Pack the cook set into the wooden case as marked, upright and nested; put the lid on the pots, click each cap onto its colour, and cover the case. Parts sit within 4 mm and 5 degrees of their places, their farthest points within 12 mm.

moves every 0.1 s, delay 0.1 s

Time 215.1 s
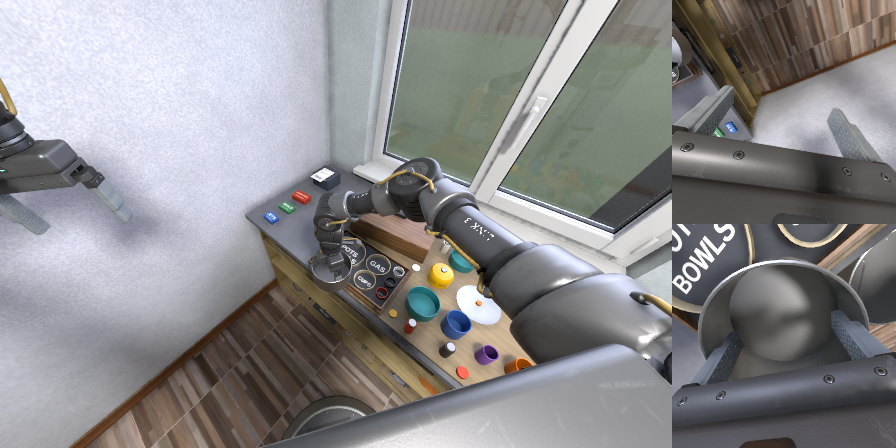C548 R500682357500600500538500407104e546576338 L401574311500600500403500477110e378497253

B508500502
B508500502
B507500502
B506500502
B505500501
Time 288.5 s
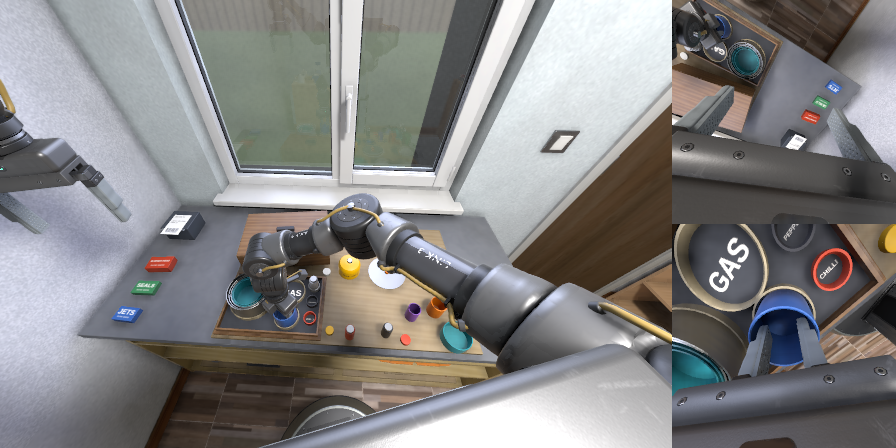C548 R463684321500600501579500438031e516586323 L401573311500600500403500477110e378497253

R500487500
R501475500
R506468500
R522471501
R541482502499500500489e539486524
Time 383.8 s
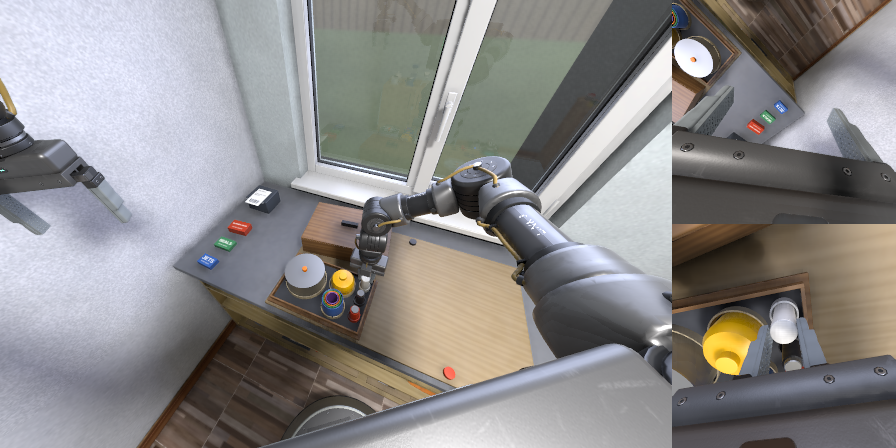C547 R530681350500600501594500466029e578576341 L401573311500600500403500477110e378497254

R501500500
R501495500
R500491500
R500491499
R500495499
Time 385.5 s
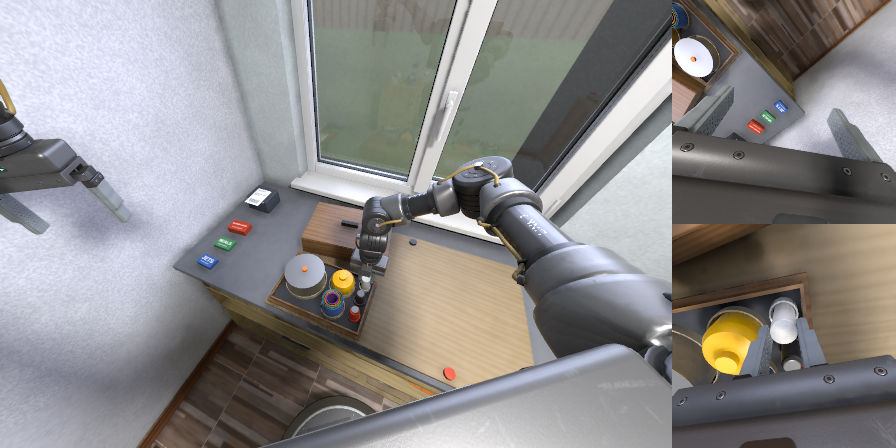C548 R530681349500600500594500466029e579576340 L401573311500600500403500477110e378497253

hold
hold
hold
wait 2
R500493500
R501486499
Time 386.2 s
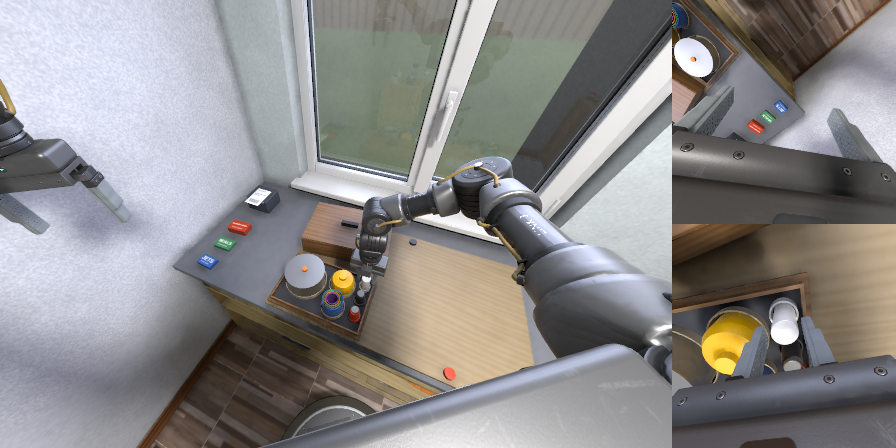C548 R530681349500600500594500466040e579576340 L401573311500600500403500477110e378497253

R503475497
R508471491500500500504e513477501
R519481477
R530498462
R537510454
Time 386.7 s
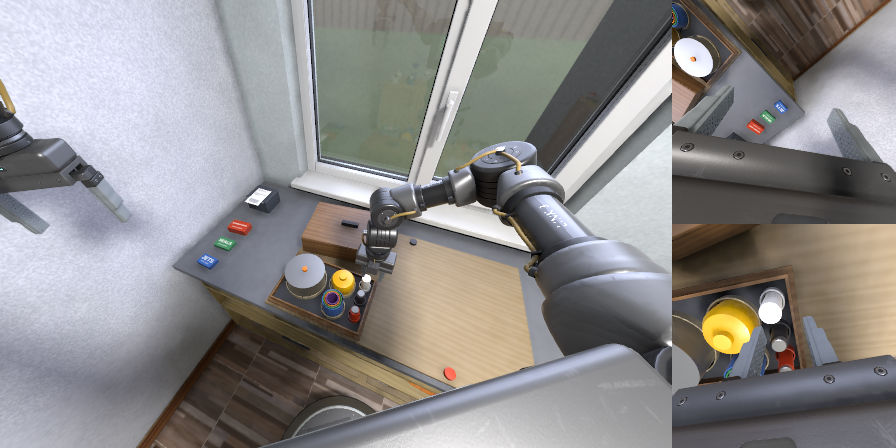C548 R535671343500600501594500466044e585568341 L401573311500600500403500477110e378497253

R539513454
R538513455
R537513454e534511486
R536512454
R536512454
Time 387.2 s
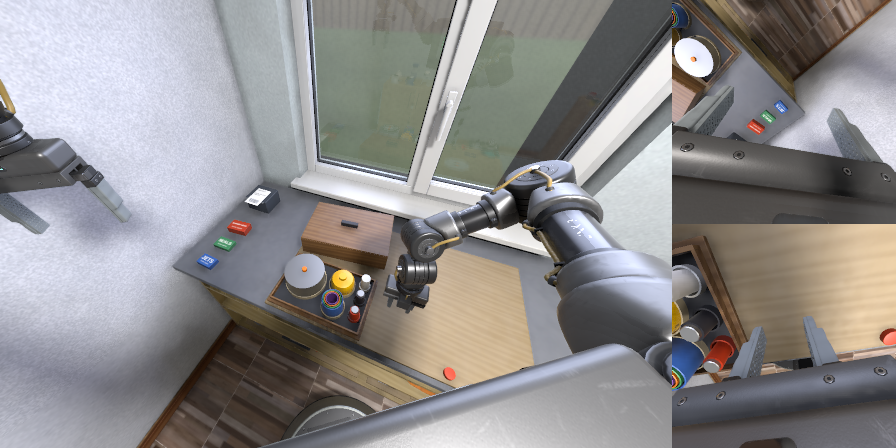C548 R554677320500600500594500466044e602574334 L401573311500600500403500477110e378497253

R537513453e539521475
R537513455e543524468
R538514455e545521464
R537514456e543515462
R535515457e541512459
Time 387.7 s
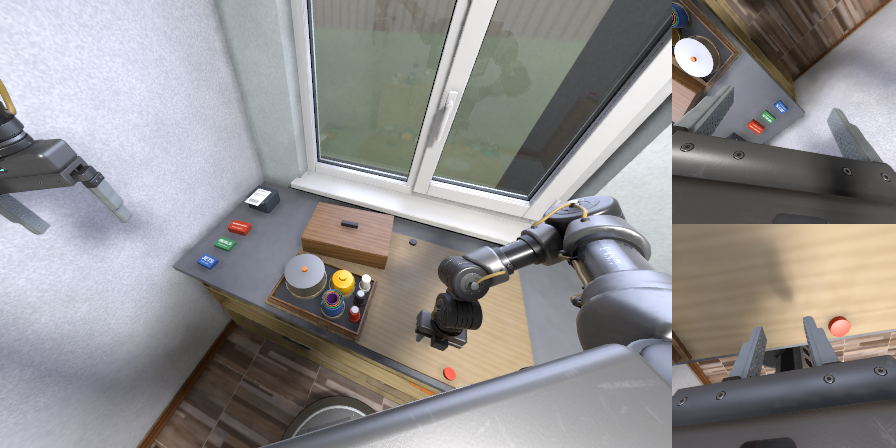C548 R573684297500600500594500466044e622584321 L401573311500600500403500477110e378497253

R530515461e539509459
R523514472e528506466
R515512482e519504476
R507508492e509502488
hold
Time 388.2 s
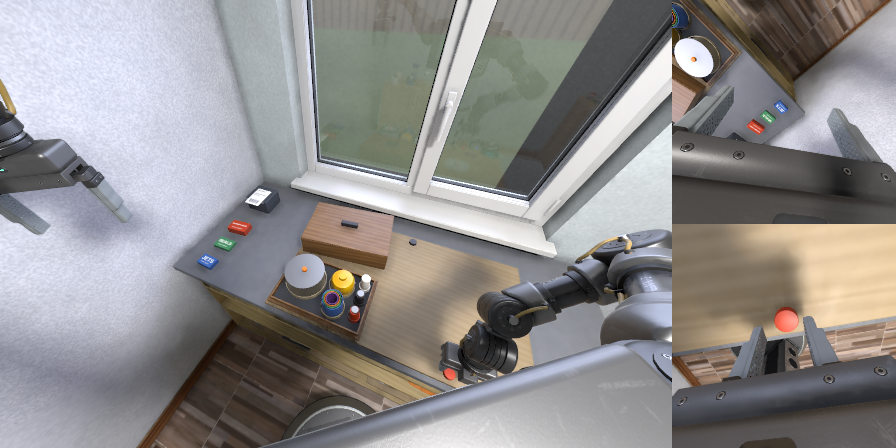C547 R585691283500600500594500466044e638589304 L401573311500600500403500477110e378497253

hold
hold
hold
hold
R501505500
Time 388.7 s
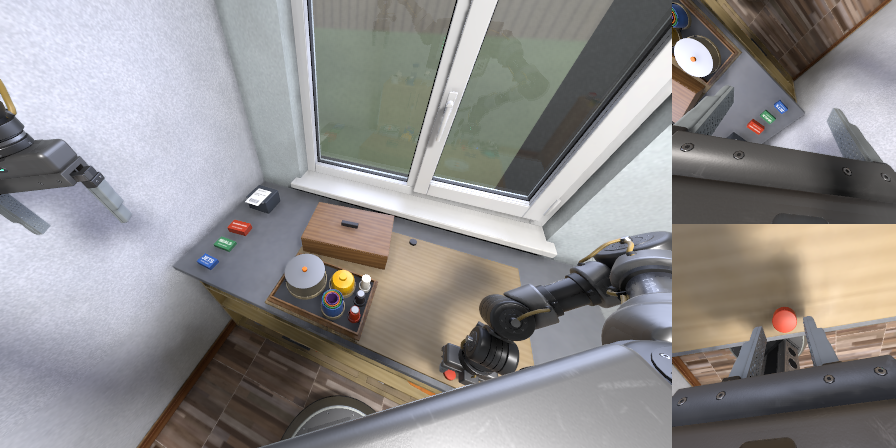C548 R585691282500600500594500466044e639589303 L401573311500600500403500477110e378497253

R501510500
R500512499
R500510499
R500507500
R500505500500500501460
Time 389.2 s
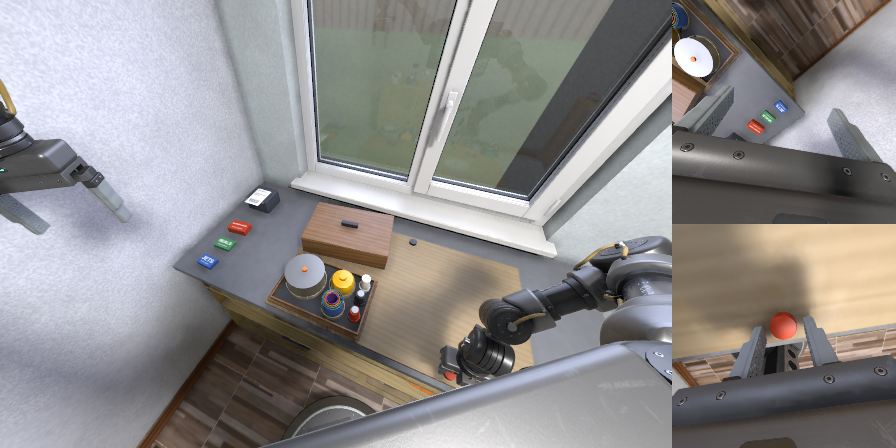C548 R586695282500600500594500466044e638591302 L401573311500600500403500477110e378497253

R499503500500500501460
R500502500500500500460
hold
R500501500500500500470
hold
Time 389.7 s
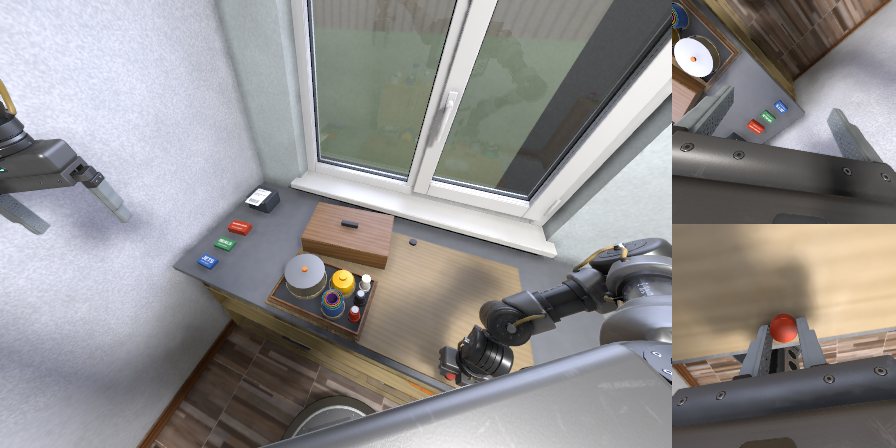C548 R585697282500600500594500466030e638592301 L401573311500600500403500477110e378497253

hold
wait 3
R500495500
R500488500
R498477501
R494470503
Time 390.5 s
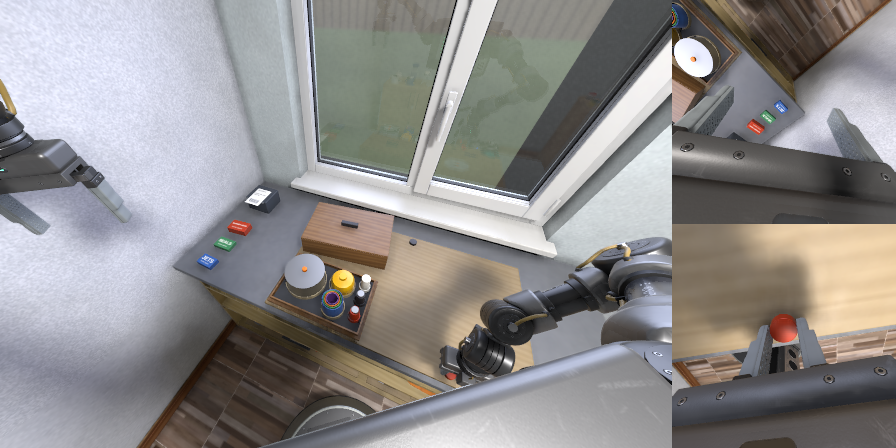C548 R585695282500600500594500466029e639591301 L401573311500600500403500477110e378497253

R480472511e476492533
R466480520
R457487527
R454491529
R454493528
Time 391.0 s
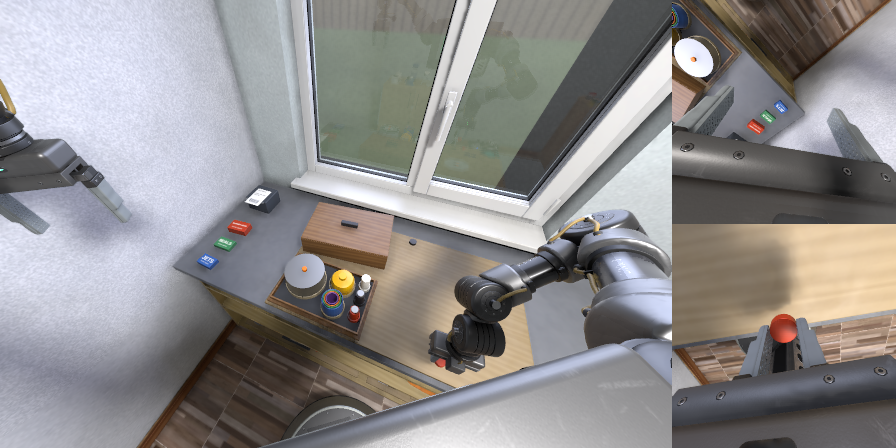C548 R572683290499600500594501466029e619587322 L401573311500600500403500477110e378497253

R454493527
R454492527
R454492527e449487525
R455493527
R454493528
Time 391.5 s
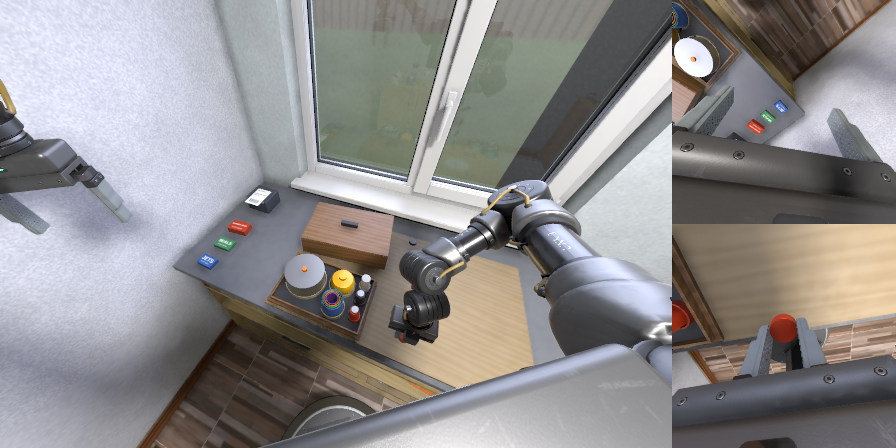C547 R551679303500600500594500466029e597584335 L401573311500600500403500477110e378497253

R454492528
R455492527
R458494525
R461496523
R470499518
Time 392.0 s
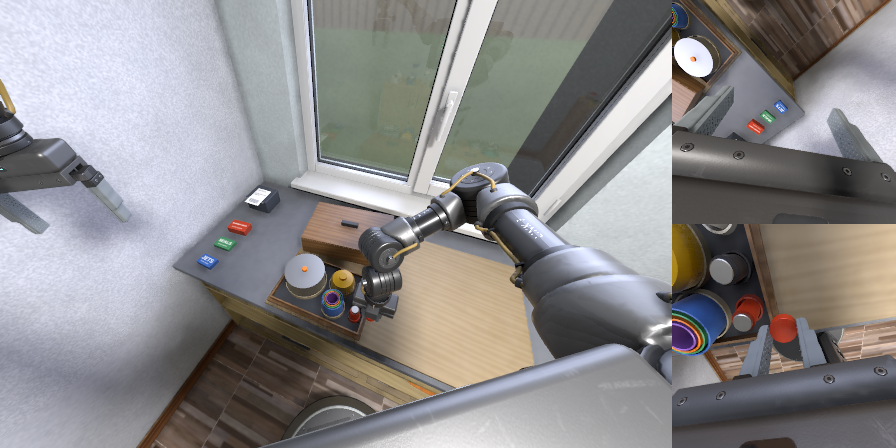C548 R528676316500600500594500466029e577579340 L401573311500600500403500477110e378497253

R480501512
R491502506
R497501502
hold
hold
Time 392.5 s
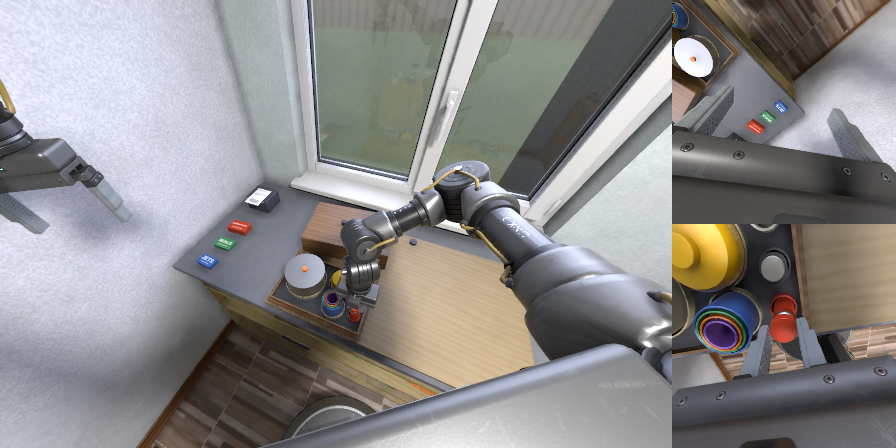C548 R519676321500600500594500466029e569578341 L401573311500600500403500477110e378497253

hold
R500504500
R501508500
R501510500
R501509500
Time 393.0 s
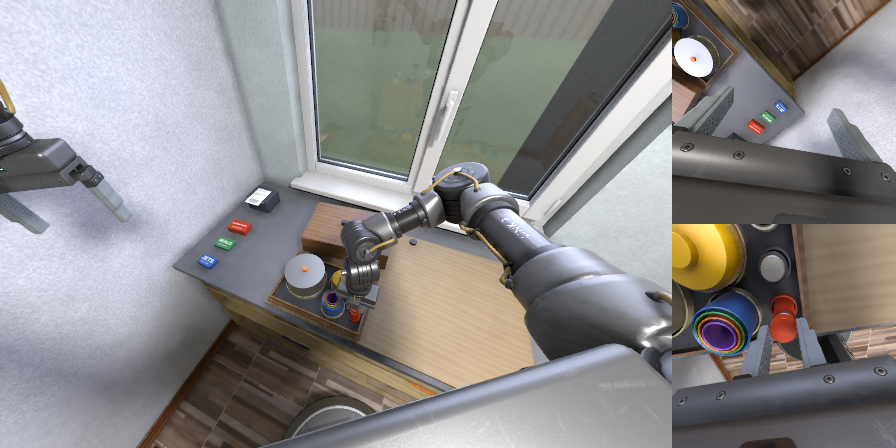C548 R519677321500600500594500466029e569580340 L401573311500600500403500477110e378497253

R500507499
R500506499
R500506500e498500500
R500509500e497503499
R500511500
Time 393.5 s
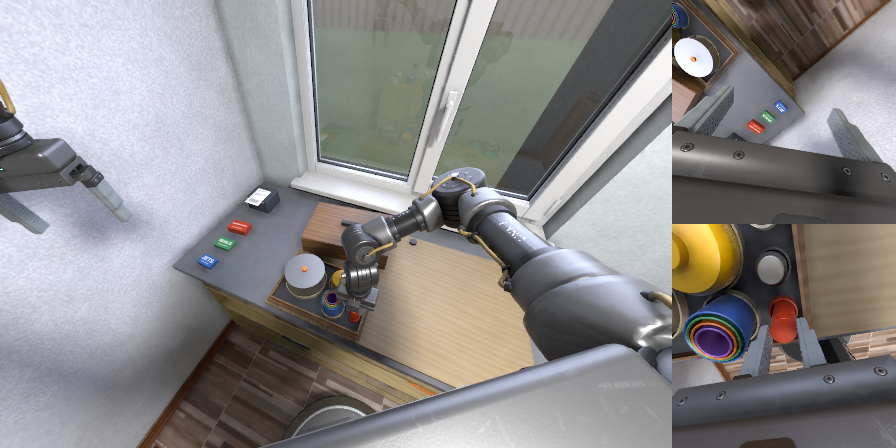C547 R519680322500600500594500466029e569581340 L401573311500600500403500477110e378497253

R500513500
hold
hold
hold
hold
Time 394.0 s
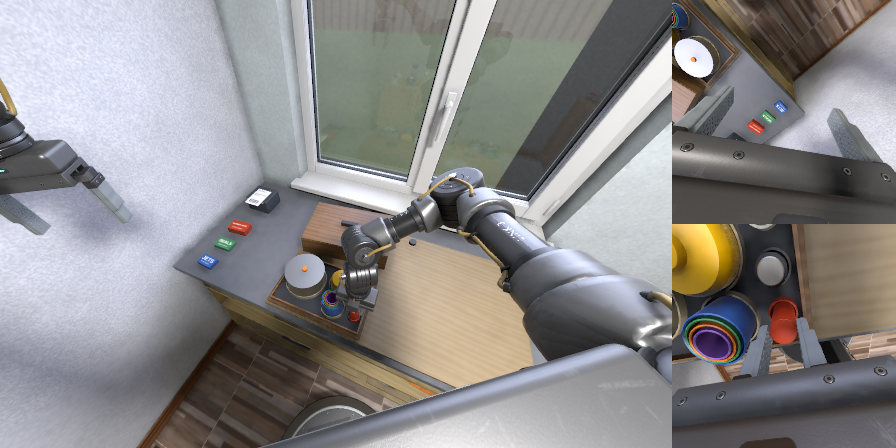C547 R519681322500600501594500466030e568582340 L401574311500600500403500477110e378497254

R501505499
R501499499
R501494500
R500490500
R500491499
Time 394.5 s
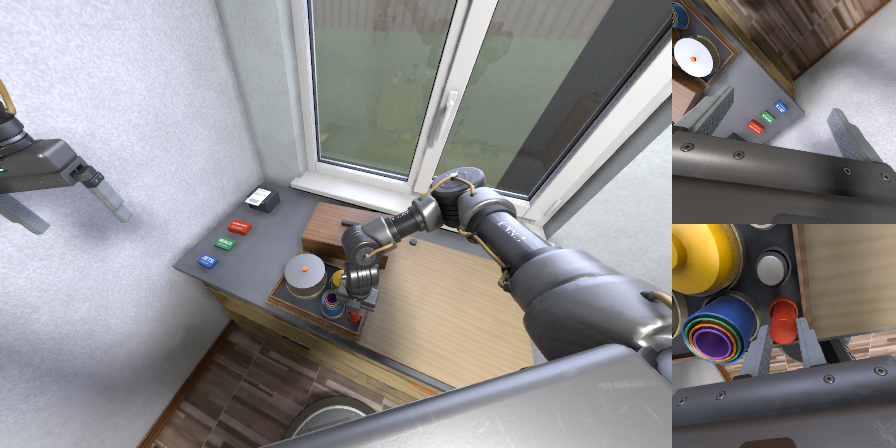C548 R519681321500600500594500466029e569581340 L401573311500600500403500477110e378497253

hold
hold
hold
hold
R500504500
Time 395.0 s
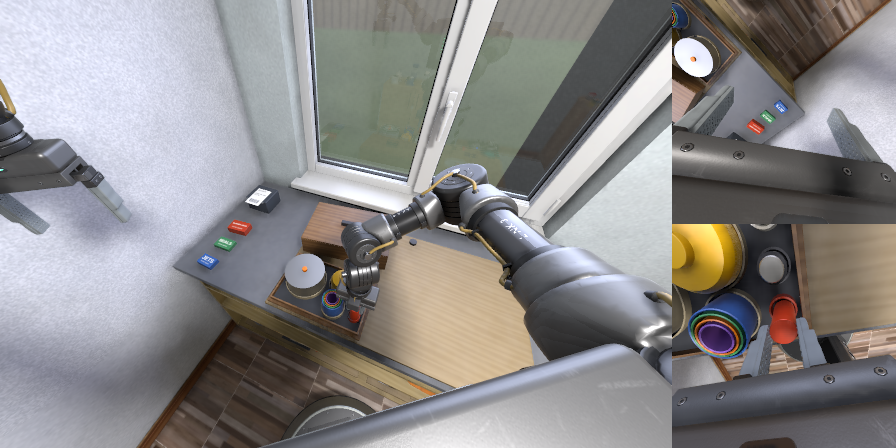C548 R519678321500600500594500466029e569580340 L401573311500600500403500477110e378497253

R500507500
R500508500
R500506500
hold
hold
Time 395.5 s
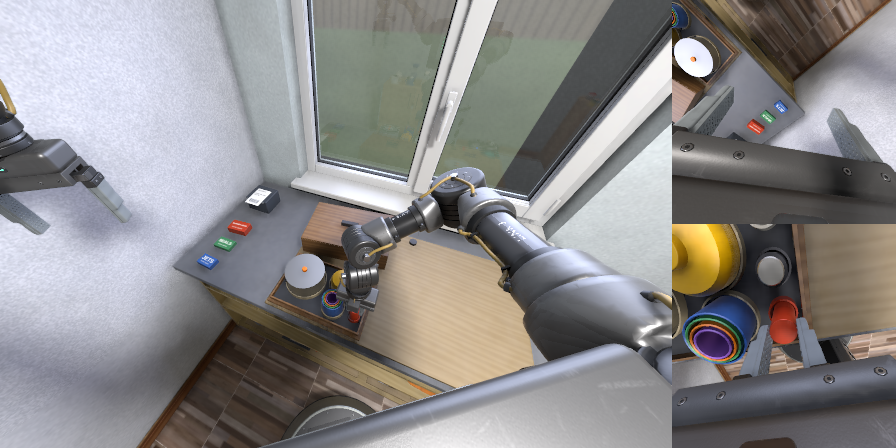C548 R519681321500600500594500466029e569582340 L401573311500600500403500477110e378497253

R500500499500500500511
hold
hold
hold
hold
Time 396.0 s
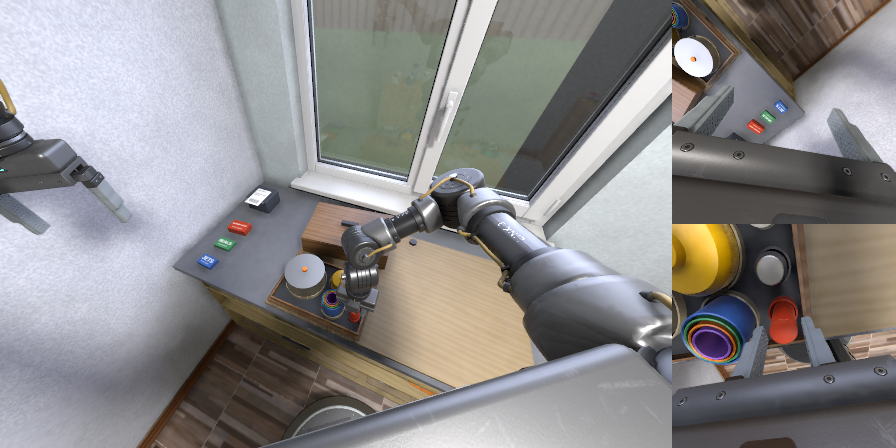C548 R519681321500600500594500466040e569582340 L401573311500600500403500477110e378497253

hold
R500495500
R500488500
R500481501
R501479500
R501485500
hold
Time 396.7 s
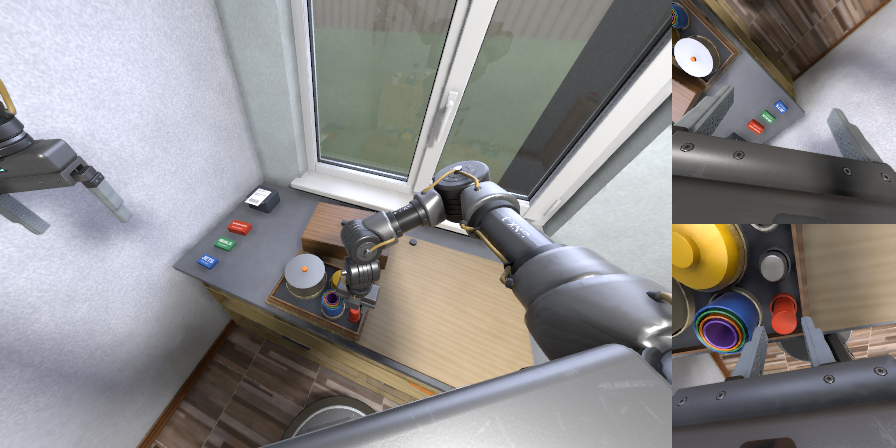C548 R519674321500600500594500466040e569577341 L401573311500600500403500477110e378497253

hold
hold
B500500504
B500500516
B500500534
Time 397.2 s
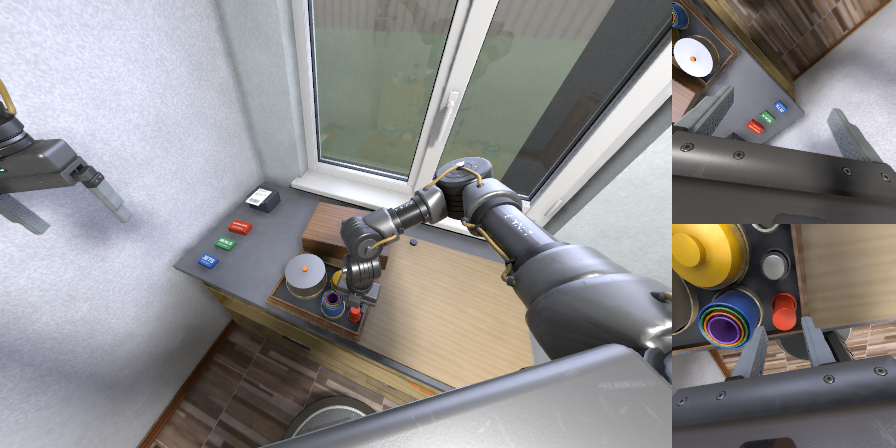C548 R519673321500600500594500466040e570576340 L401573311500600500403500477110e378497254

R498500499 L498500498 B500500551
B500500563
R497499499 B500500568
L499500498 B500500568
B500500561
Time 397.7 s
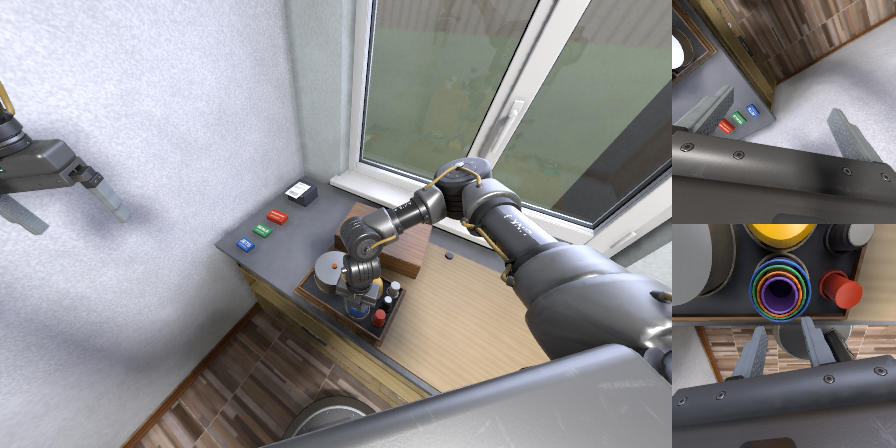C548 R519673321500600500594500466040e573577339 L401574311500600500403500477110e379497256

R502500500500499500500 L502499500 B500500551
B500500537
R501500500500500500500 B500500519
R501501500 L502500502
R502501501
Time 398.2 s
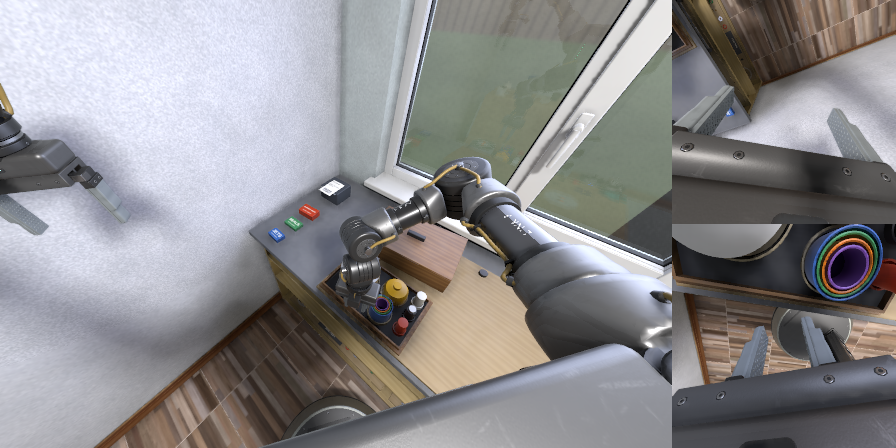C547 R519673321500600500594500466040e570576341 L401574311500600500403500477110e378497253

hold
hold
R500499499
hold
hold
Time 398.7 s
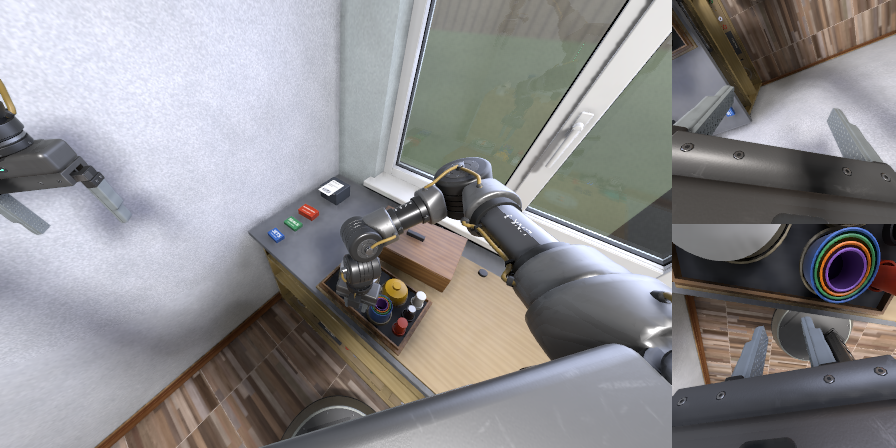C548 R519673321500600500594500466040e569577341 L401573311500600500403500477110e378497253

hold
R510500503500498500504
R521499507500495500500
R536499512500494500500
R547499516500494500500
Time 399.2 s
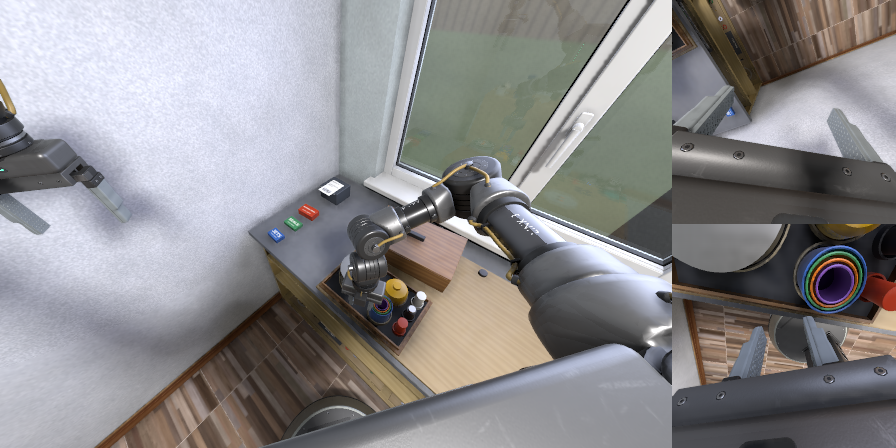C548 R527673324500600500596500471044e578575341 L401574311500600500403500477110e378497253

R553499518500494500500
R555498519500494500500
R554498518500494500500e552487485
R553498518500494500500
R553498519500494500500
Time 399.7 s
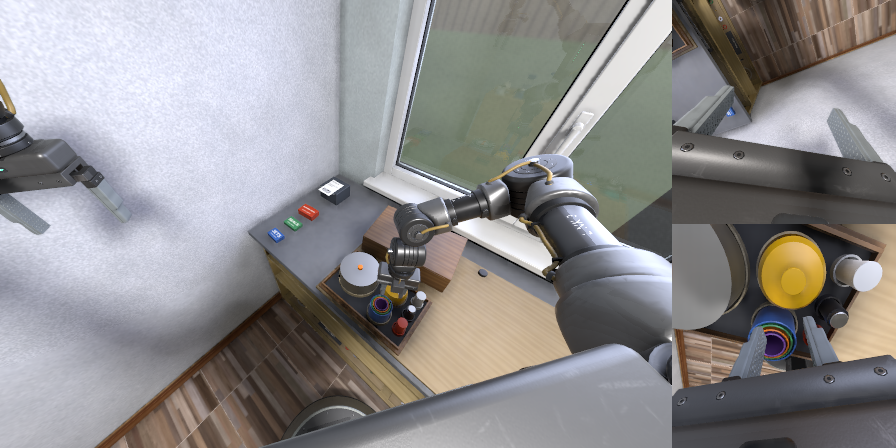C548 R553672333500600500598500481044e604570334 L401573311500600500403500477110e378497253

R554499519500494500500
R553499518500494500500
R554499518500494500500
R554498519500494500500e531491478
R553498519500494500500e526491480
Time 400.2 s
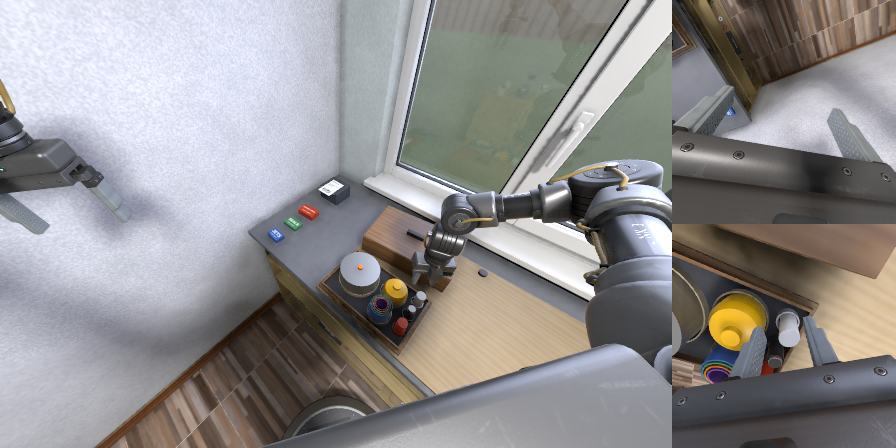C548 R577672342500600500600500490044e622567325 L401573311500600500403500477110e378497253

R552498519500494500500
R553499519501495500500
R553499518501494500500
R554499518500494499500
R554500518500494499500e511503488
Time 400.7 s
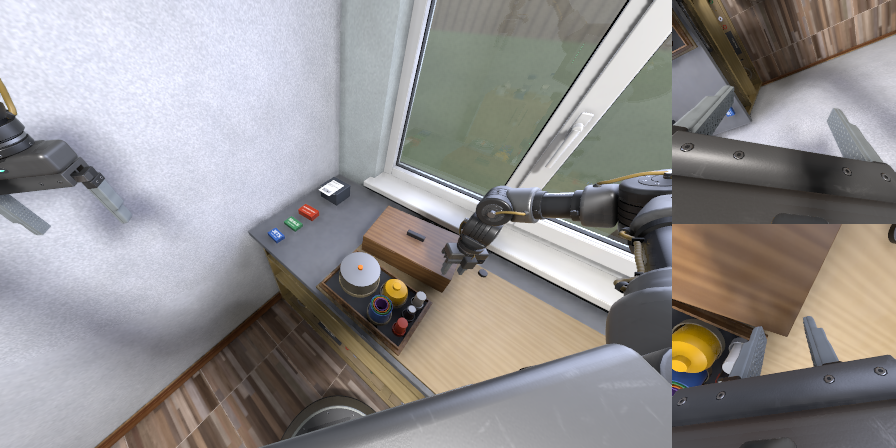C548 R604672352499600500600501501044e634565315 L401574311500600500403500477110e378497253

R553501518500494500500
R553505518500494500500
R551509519501494500500
R549516518501494499500
R547523516500494499500
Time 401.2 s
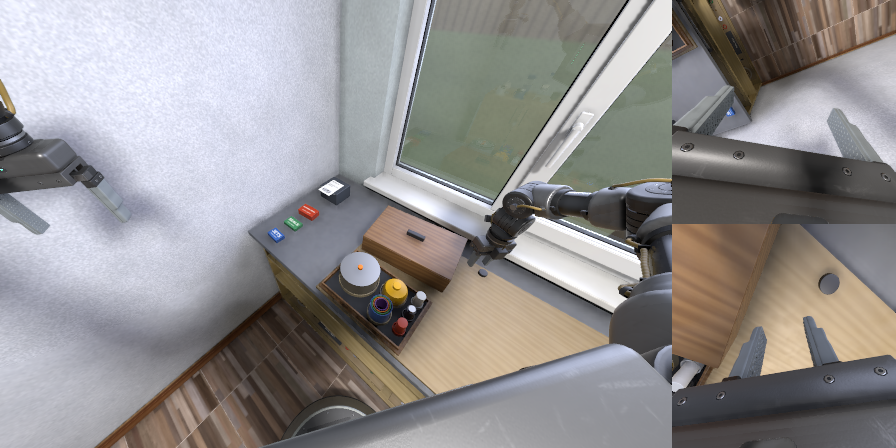C548 R630674361499600500599501511044e637567312 L401573311500600500403500477110e378497253

R537531513500494499500
R526536510501494500500
R514533505501494500500
R507525502500495499500
R501513501500496499500
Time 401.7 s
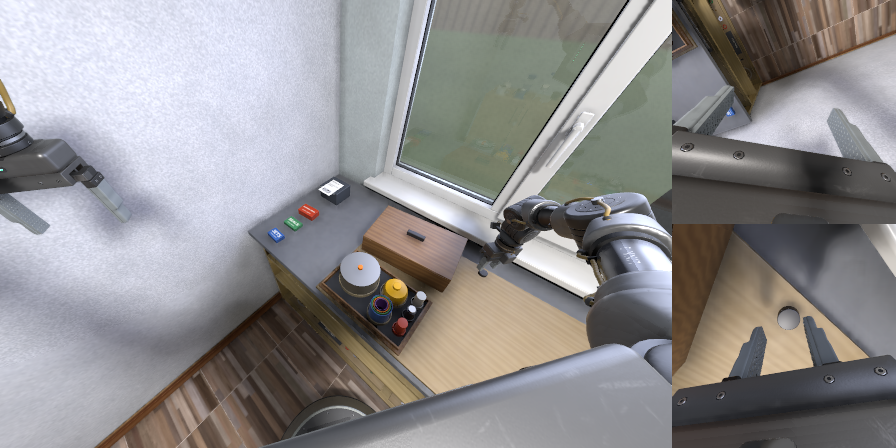C548 R645689366499600500598501521044e627580318 L401573311500600500403500477110e378497253

hold
hold
hold
hold
R502504497
R505508495
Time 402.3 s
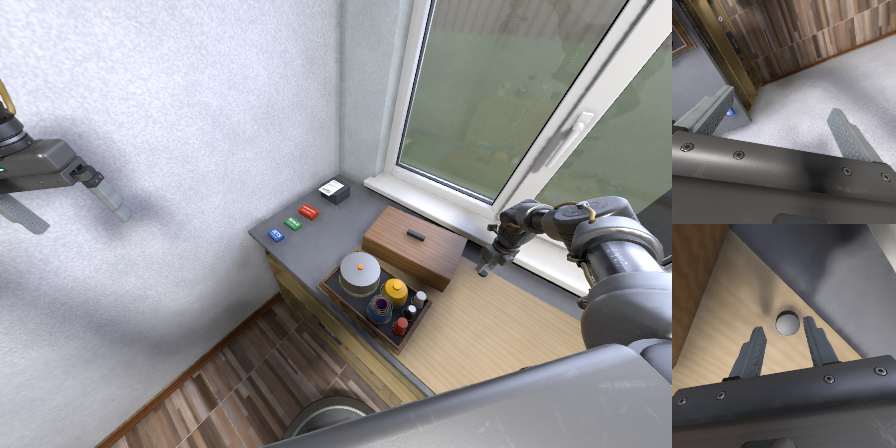C548 R645691367500600500597500523044e625583319 L401573311500600500403500477110e378497253

R504511496
R501511498
R499509500
R500507500500501500460
R500504500500500500460
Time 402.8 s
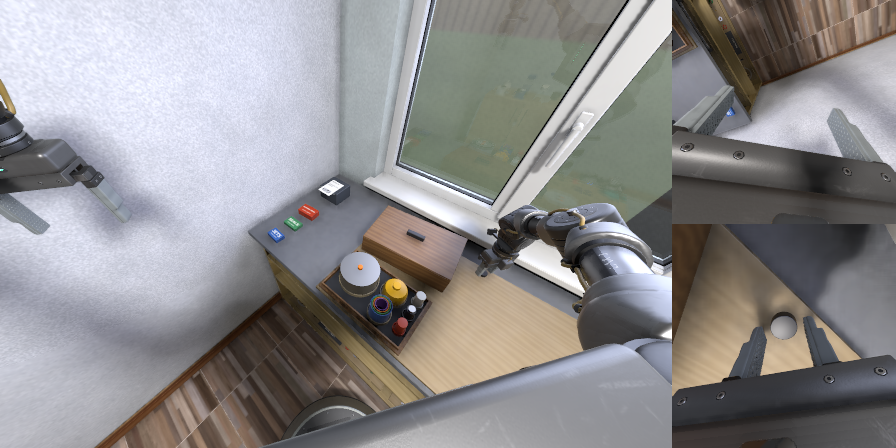C548 R646696365500600500597500523044e623587319 L401573311500600500403500477110e378497253

R500503500500500500460
R500501500500500500470
hold
hold
hold
hold
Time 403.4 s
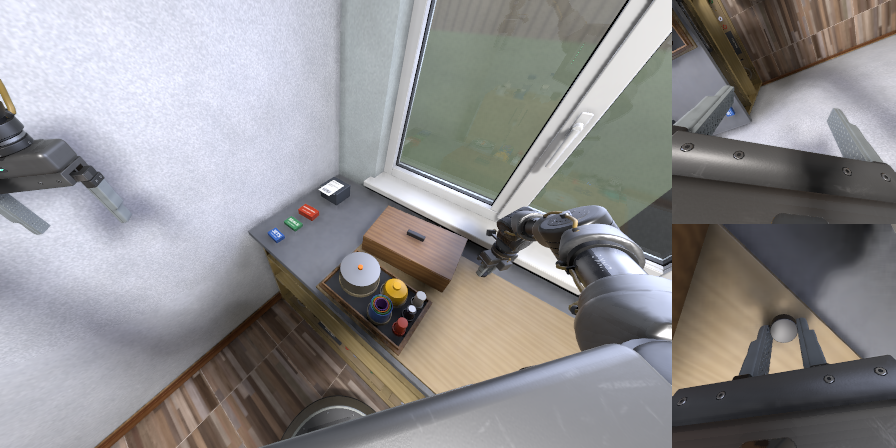C548 R646697366500600500597500523030e622589319 L401573311500600500403500477110e378497253

R501495500
R500487499
R498474498501502500500
R493464496500504500500
R483457491500505500500
R471456485499504500500
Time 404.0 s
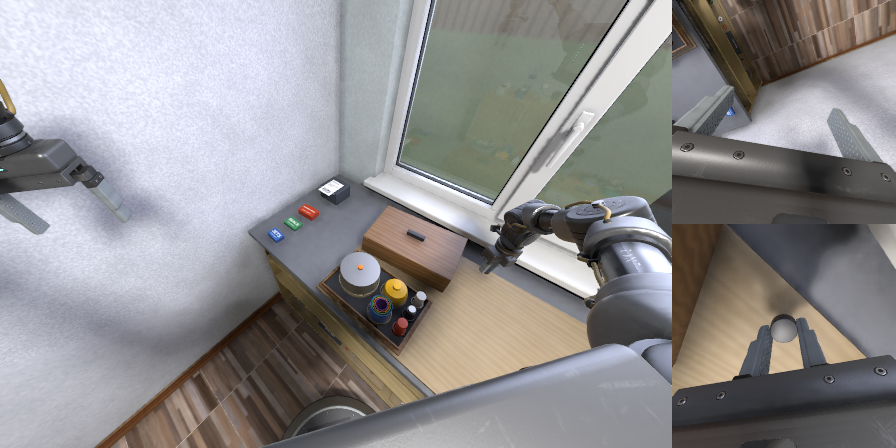C548 R645688365500600500598500521030e629579316 L401573311500600500403500477110e378497253

R461462480500504501500
R454472477499504501500
R449483474499505501500
R447490473499505500500
R447495473499505500500
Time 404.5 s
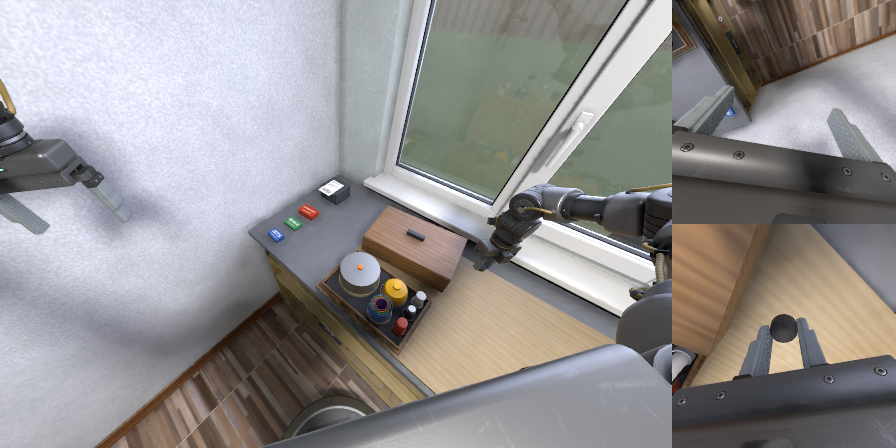C547 R626671355500600500599500513030e641566307 L401573311500600500403500477110e378497253

R446498473500504500500
R446500473500504501500
R446501472500505501500
R446502473499505501500
R447503474499505500500e479506523
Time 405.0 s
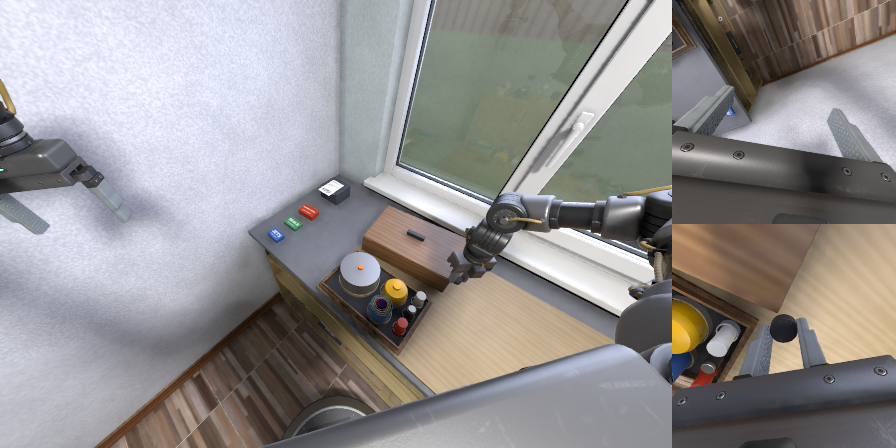C548 R597670340500600501600500504030e638568310 L401573311500600500403500477110e378497253

R447503473499504500500e472507527
R448504473500504500500e471508527
R450506474500505500500
R455509477500505500500
R468511483499505501500
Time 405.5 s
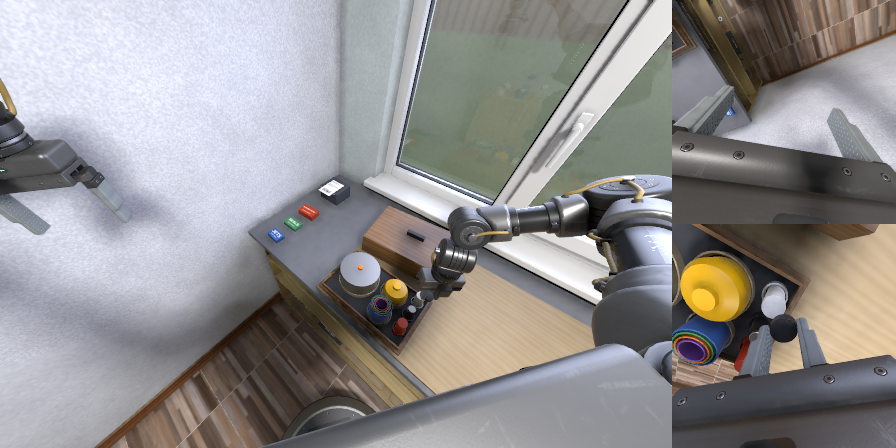C548 R574672328500600500600500497030e626572321 L401574311500600500403500477110e378497253

R479511489499504501500
R491508496500503500500
R497503499
hold
hold
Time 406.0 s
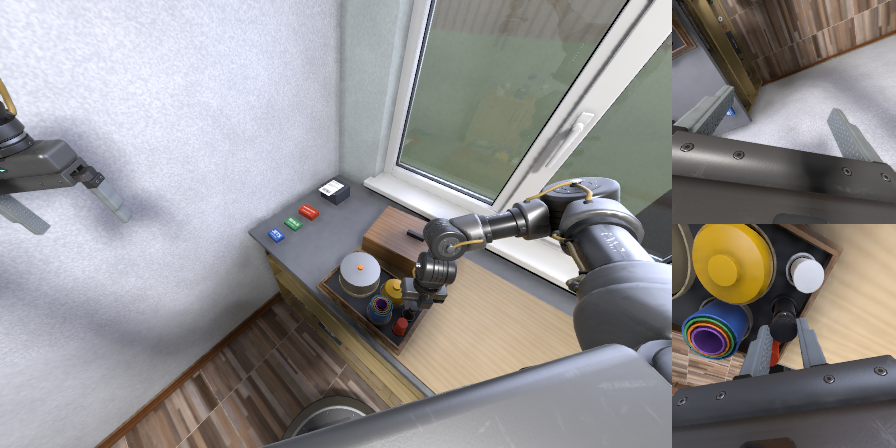C548 R564676323500600500600500491030e617577326 L401574311500600500403500477110e378497253

hold
R500503499
R501507499
R501510499
R501509500
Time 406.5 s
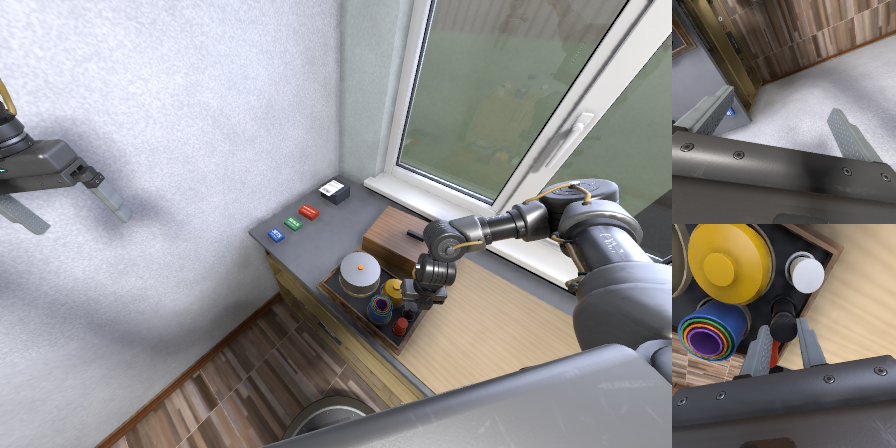C548 R564678322500600500600500491030e617578326 L401574311500600500403500477110e378497253

R500507500
R500506500
R500507500
R500509500
R500511500
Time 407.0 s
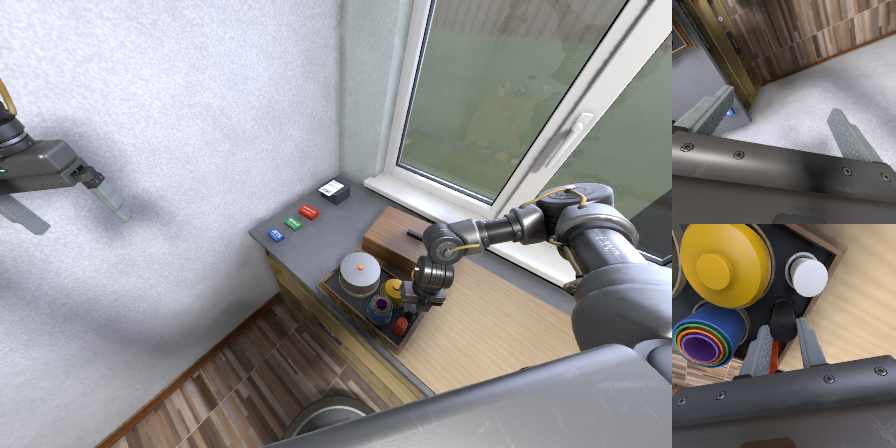C547 R564681323500600500600500491030e617580326 L401574311500600500403500477110e378497254

R501513500
hold
hold
R501510500
hold
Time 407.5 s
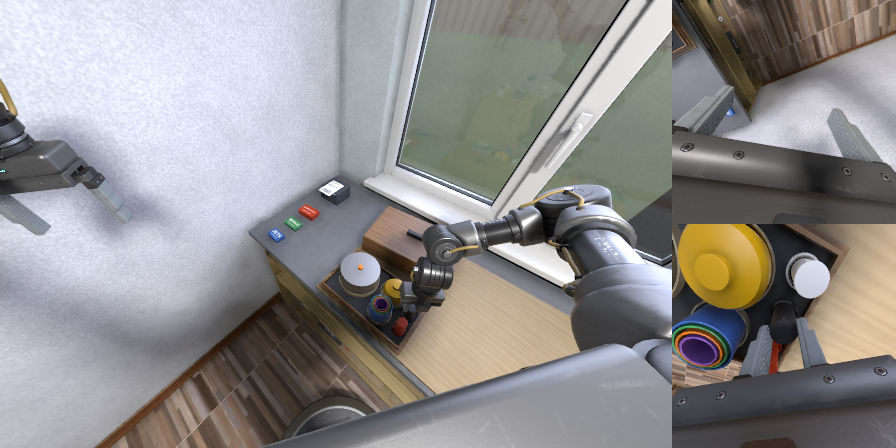C547 R564682323500600501600500491030e617581326 L401574311500600500403500477110e378497254

hold
R501505500
R501500500
R501495500
R501491500
R500491499
hold
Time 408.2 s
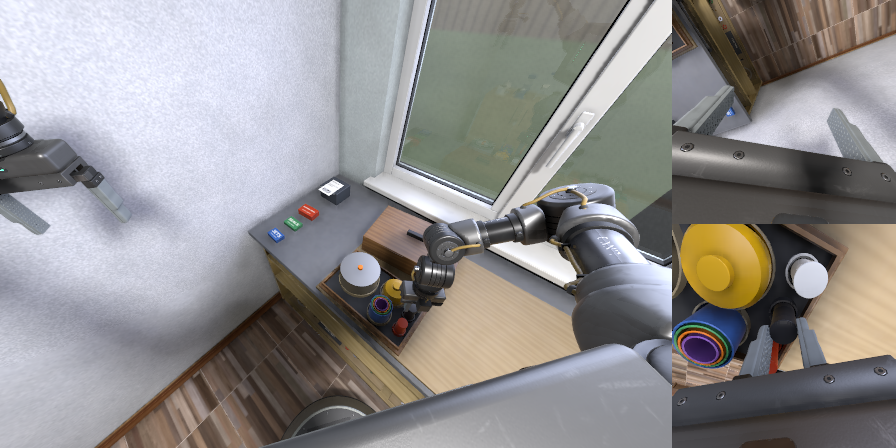C548 R564679322500600500600500491030e617579325 L401573311500600500403500477110e378497253

hold
hold
hold
R500504500
R500507500
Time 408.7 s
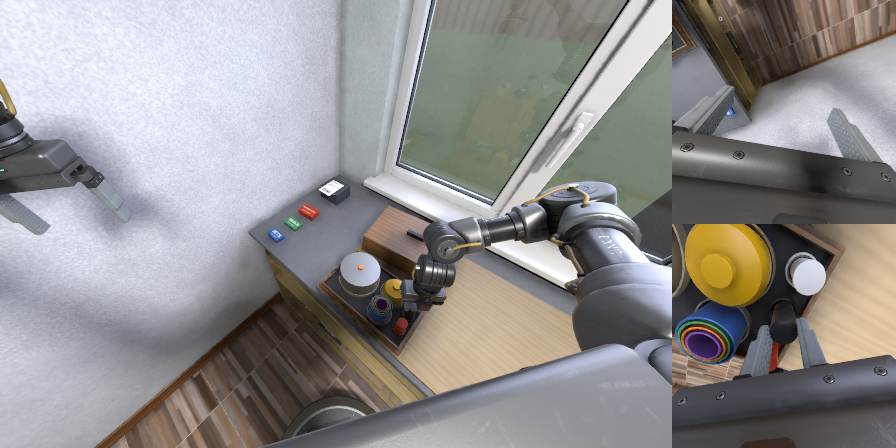C548 R564679322500600500600500491030e617579326 L401574311500600500403500477110e378497253

R500507499e499502501
R500505500e499501501
hold
R500501500
hold
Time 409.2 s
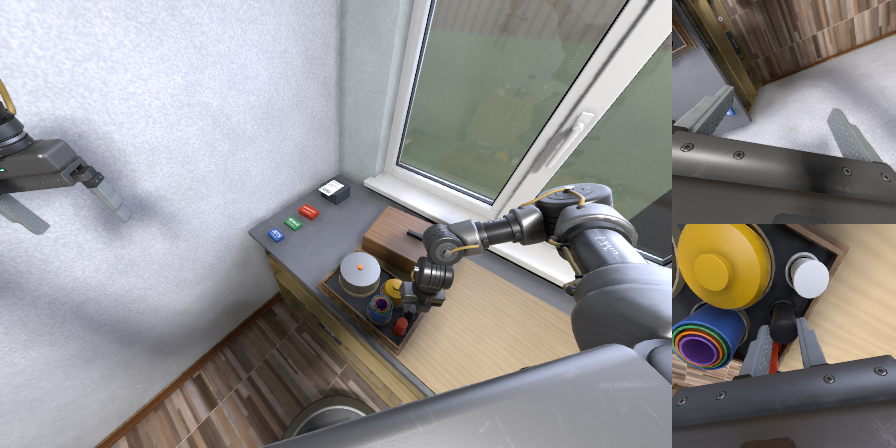C548 R564681323500600500600500491030e616580326 L401573311500600500403500477110e378497253

hold
R500501500500500500511
hold
hold
hold
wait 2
